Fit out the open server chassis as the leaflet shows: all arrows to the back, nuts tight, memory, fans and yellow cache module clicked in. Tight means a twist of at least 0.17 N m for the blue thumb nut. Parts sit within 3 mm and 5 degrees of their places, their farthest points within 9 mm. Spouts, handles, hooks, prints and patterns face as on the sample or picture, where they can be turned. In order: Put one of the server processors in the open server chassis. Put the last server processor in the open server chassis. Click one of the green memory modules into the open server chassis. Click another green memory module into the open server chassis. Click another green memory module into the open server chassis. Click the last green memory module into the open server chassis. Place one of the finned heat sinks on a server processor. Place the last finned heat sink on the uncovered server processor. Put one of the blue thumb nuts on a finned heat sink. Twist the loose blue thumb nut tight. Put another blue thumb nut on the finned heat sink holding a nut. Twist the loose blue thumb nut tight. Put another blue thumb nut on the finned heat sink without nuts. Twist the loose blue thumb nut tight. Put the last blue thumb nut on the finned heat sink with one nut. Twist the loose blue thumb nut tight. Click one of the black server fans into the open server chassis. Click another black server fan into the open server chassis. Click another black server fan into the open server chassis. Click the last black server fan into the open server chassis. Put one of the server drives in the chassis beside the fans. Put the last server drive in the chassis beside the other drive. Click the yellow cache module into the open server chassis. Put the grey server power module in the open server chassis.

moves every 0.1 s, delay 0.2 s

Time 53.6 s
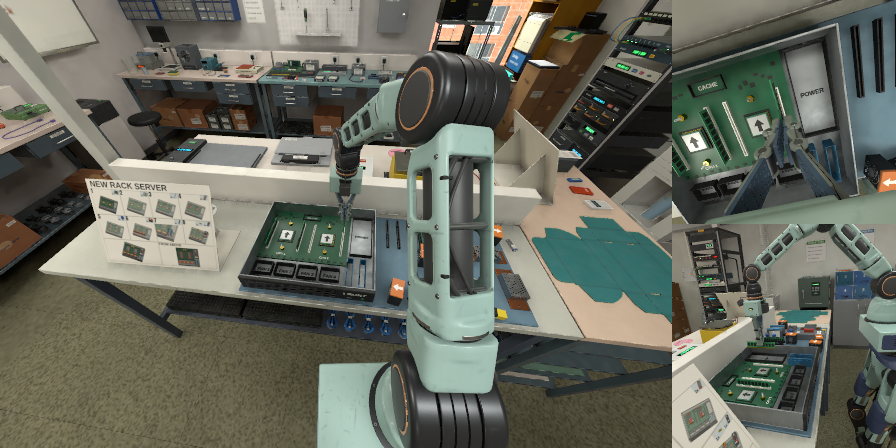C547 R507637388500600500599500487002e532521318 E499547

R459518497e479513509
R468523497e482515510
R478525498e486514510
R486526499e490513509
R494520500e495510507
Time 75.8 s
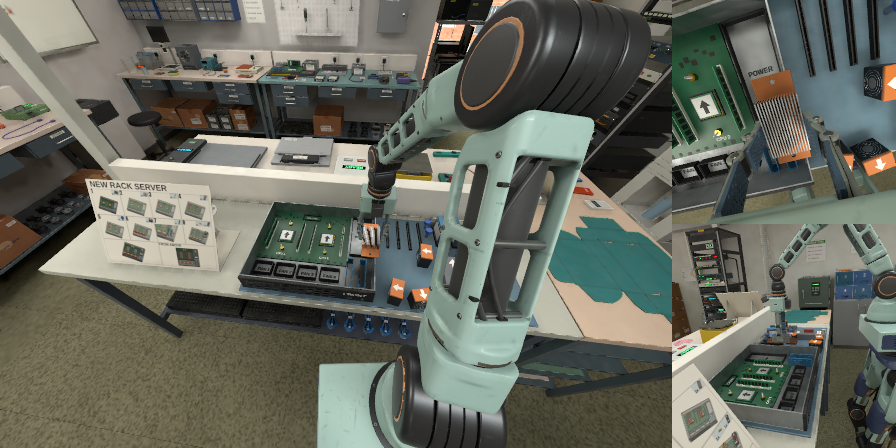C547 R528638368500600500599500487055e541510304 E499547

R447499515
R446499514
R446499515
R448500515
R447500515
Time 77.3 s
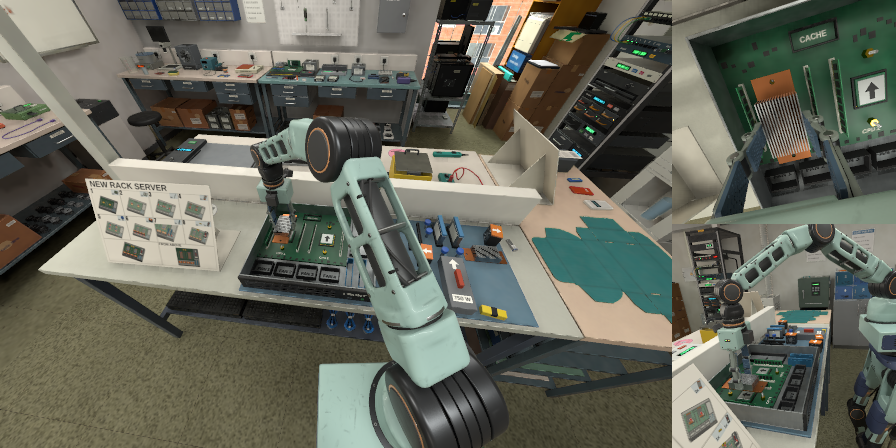C547 R454648390500600499599500487055e504541328 E499547

hold
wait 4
R501498500
hold
hold
hold
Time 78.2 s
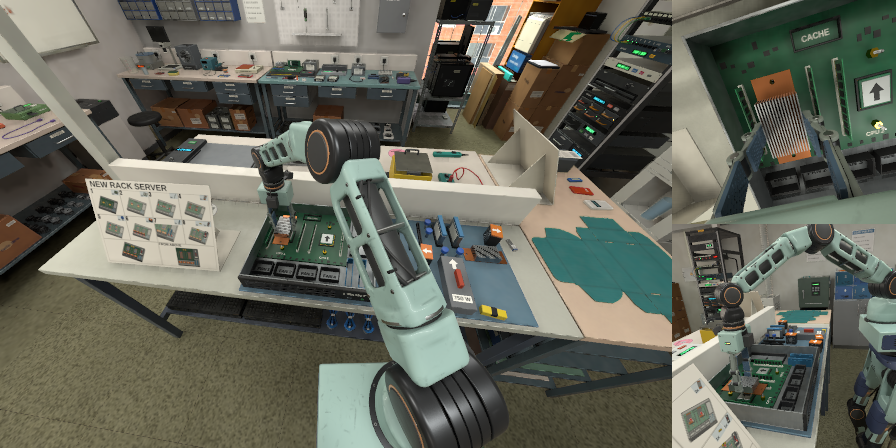C547 R455649390499600500599501487055e504541328 E499547

R500502499
R500505499
R500508499
R499509500
R500510500
R500509500
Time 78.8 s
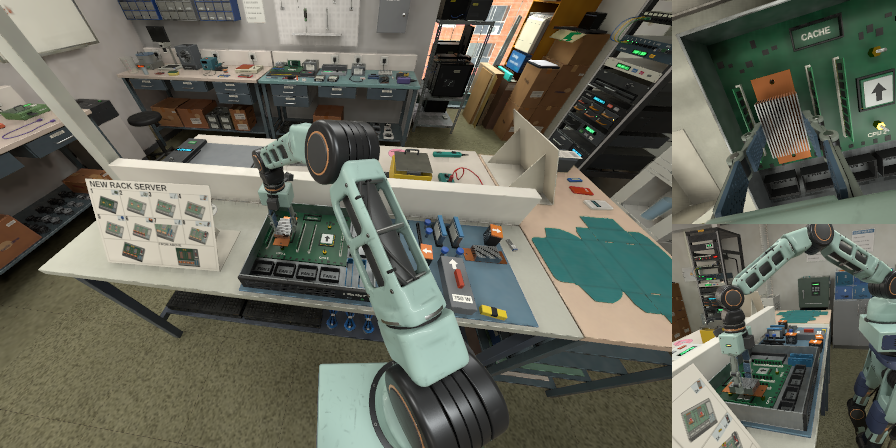C547 R455651390499600500599501487055e504542328 E499547

R500507500
R500505500
R500503500
hold
hold
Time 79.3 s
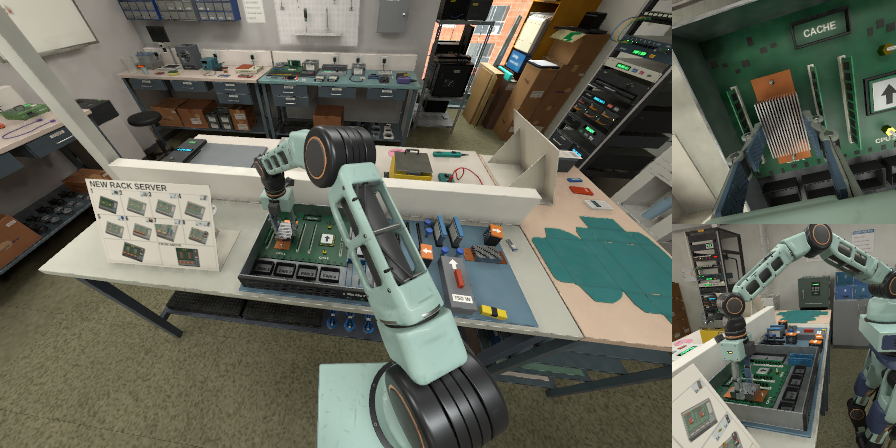C547 R454656390499600499599501487055e503544330 E499547

R500502500500500500510
R500502500500500500509
hold
hold
R500496499
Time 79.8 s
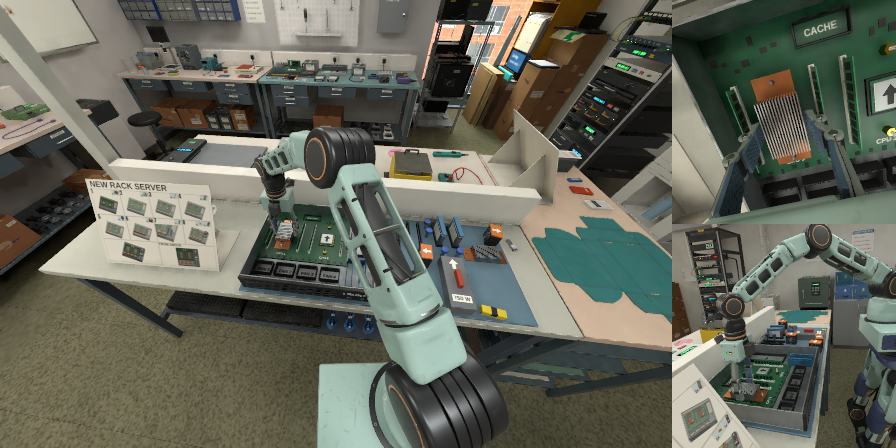C547 R454657390499600499599501487064e503545330 E499547

R500490500e504495499
R502481500500501500500e507490497
R508473500500502500500e509484494
R516471498500503500506e513479491
R526474496500506500500
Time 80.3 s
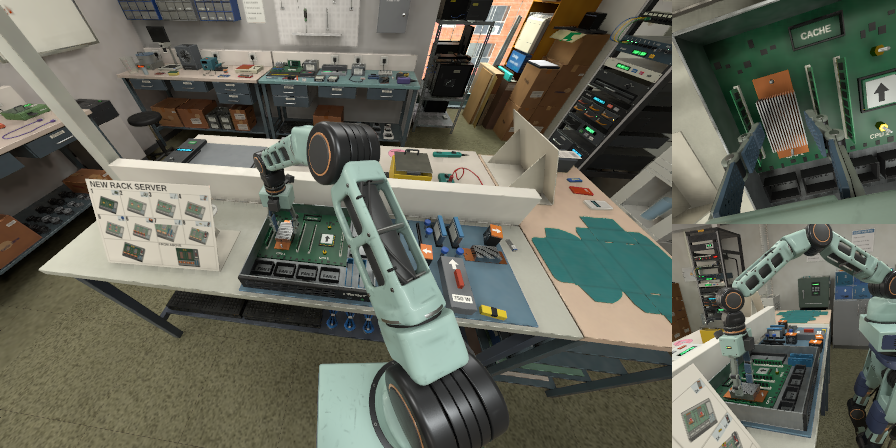C547 R455651390499600499599501486064e504543329 E499547

R537480495500509500500
R547485495500511500500
R553491494499513499500
R555495494499514499500
R555497494499514500500
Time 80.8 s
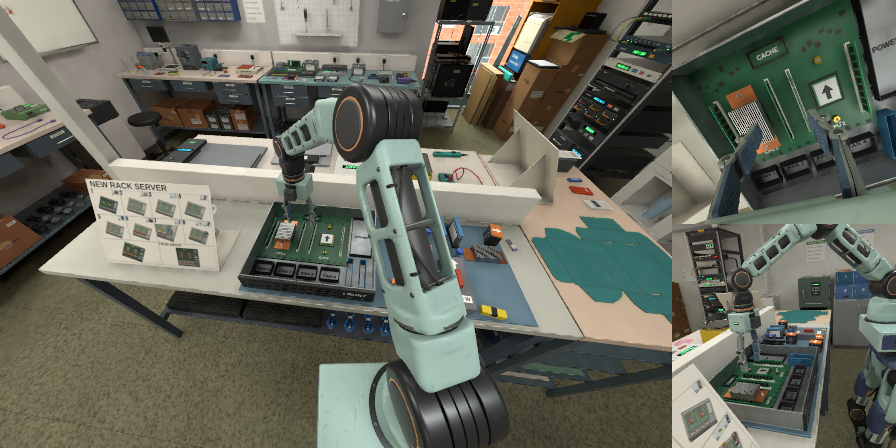C547 R474639387499600500596501471070e515529323 E499547

R555499494500514500500
R556500494500514499500
R556500493499514499500
R555500493499514500500
R555500494500514500500e524492492
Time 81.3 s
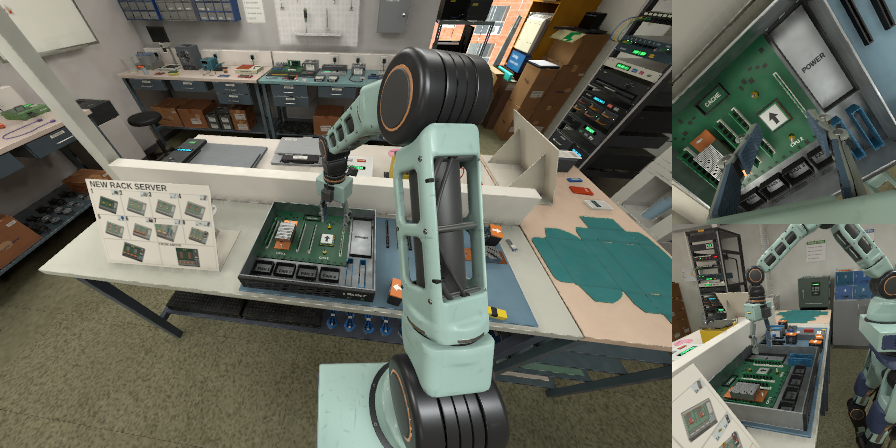C547 R504638383499600500585501447070e527519316 E499547

R556500494500514499500
R556500493499514499500
R555500494500514500500
R556500494500514500500
R556500493500514500500
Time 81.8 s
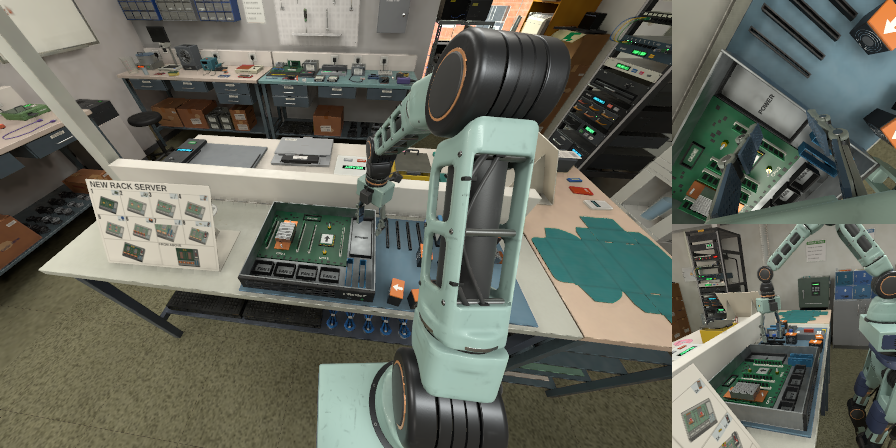C547 R534639380499600500568500426070e539515311 E499547

R555500493499514499500
R555499494499514499500
R556500494500514499500
R556500494500514500500
R554500494500513500500
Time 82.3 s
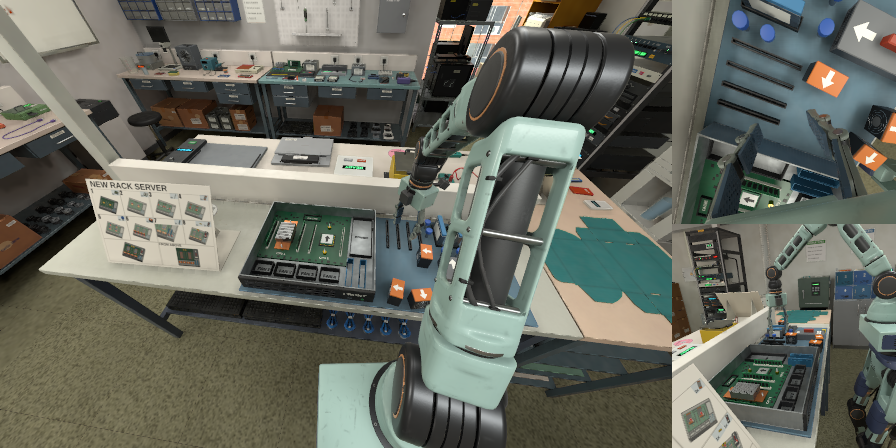C547 R564638376499600500545500411070e549515308 E499547

R556500493500514499500
R555500493500514499500
R556500494500514500500
R555500494500514500500e525511501
R554501493500514499500e525513501
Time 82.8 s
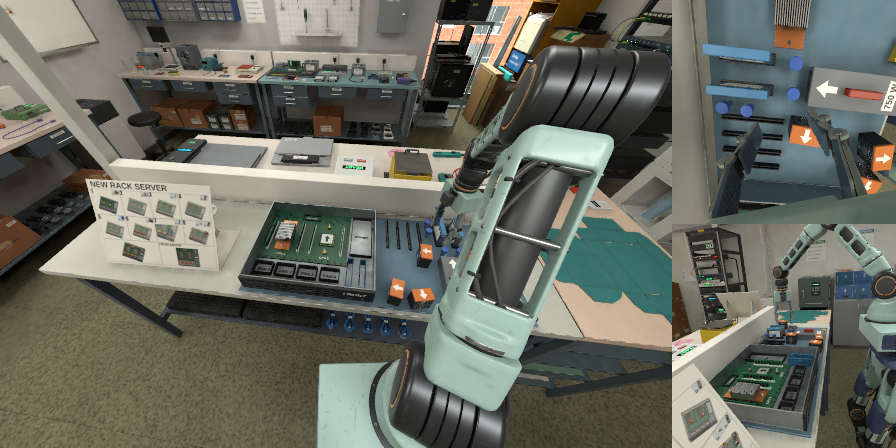C547 R594639372499600500521500402070e560518309 E499547

R555501493500514499500
R554502494500513499500
R552504494500512499500
R546507495501510499500
R536510496501506499500
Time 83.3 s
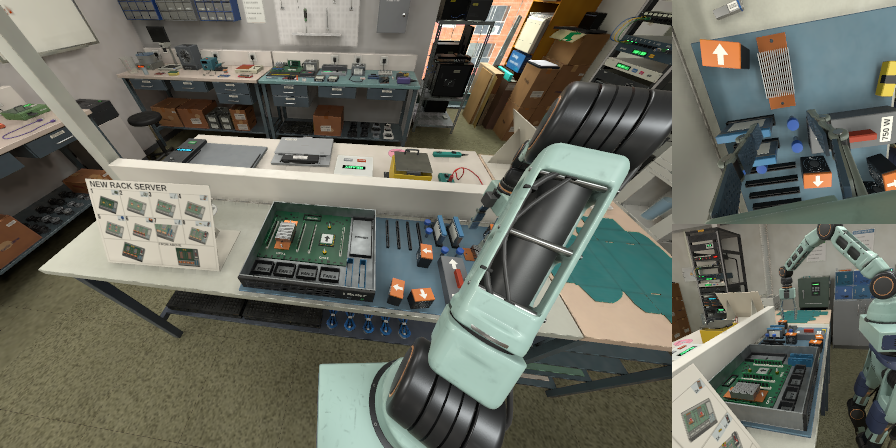C547 R624639368499600499495499400070e573526310 E499547

R524510497
R512509499
R505507500
R501503500500500500500
R500500500
